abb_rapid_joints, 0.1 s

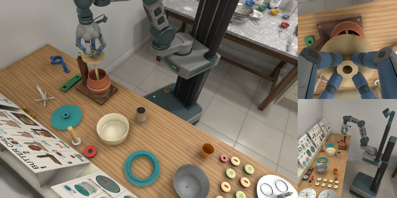R joints 2 2 18 77 3 86 -65, 625 -41 309, 0 0 -100, 53 85 0, 31, tips 0 -24 157, 25 0 157, 0 25 157, -25 0 157. Torso joints 584. Base. Camera 855 718 921, -39 -48 -79, -83 56 7
MoveAbsJ [2.4,1.8,17.5,76.5,3.2,86.1,-65.1], vmax, fine, tool0;
g_MoveTo 30.6;
Set_thumb [0.0,-24.4,157.0];
Set_index [24.8,0.0,156.9];
Set_middle [0.0,25.2,156.7];
Set_ring [-24.8,0.0,156.7];
Set_torso [583.6];
Set_base [0.0,0.0,0.0];

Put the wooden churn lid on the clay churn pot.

MoveAbsJ [2.4,1.8,17.2,78.0,2.8,85.0,-64.7], vmax, fine, tool0;
g_MoveTo 15.6;
Set_thumb [0.0,-17.1,154.3];
Set_index [12.6,0.0,151.9];
Set_middle [0.0,13.5,151.7];
Set_ring [-14.6,0.0,152.4];
